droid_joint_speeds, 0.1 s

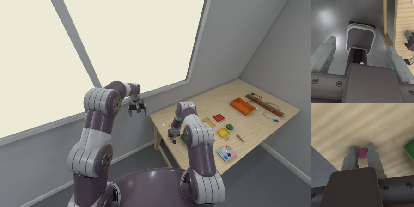R joints 5 59 30 82 1 3 -2, 450 -223 13, 9 -1 -100, -7 -100 0, 21. L joints -17 37 5 83 0 55 17, 510 50 323, 0 0 -100, 0 -100 0, 94. Torso joints 868. Base. Camera 24 -11 906, 70 -9 -71, -13 -99 0

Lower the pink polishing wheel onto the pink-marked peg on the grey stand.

[0.00, -0.20, 0.03, 0.16, -0.01, -0.03, 0.00, 0.80, 0.00, 0.00, 0.00, 0.01, 0.00, -0.01, 0.00, 0.00, 0.001, 0.000, 0.000, 0.00]
